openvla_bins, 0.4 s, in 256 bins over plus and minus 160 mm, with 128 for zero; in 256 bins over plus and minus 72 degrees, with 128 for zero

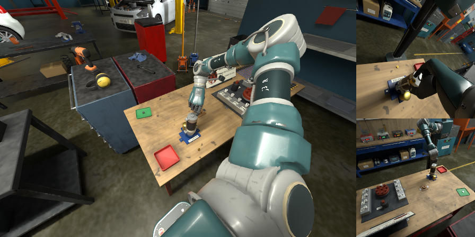R 111 -40 671, 0 64 77, -23 75 -62, 15, tips 16 27 124, 15 69 125, 6 44 67, -10 42 60, -22 40 54. Base. Head -38 50. Camera 1551, 0 -64 -77

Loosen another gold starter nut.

129 127 128 128 182 192 37 128 128 128 128 127 128 128 128 128 128 128 129 127 128 129 128 128 128 128 128
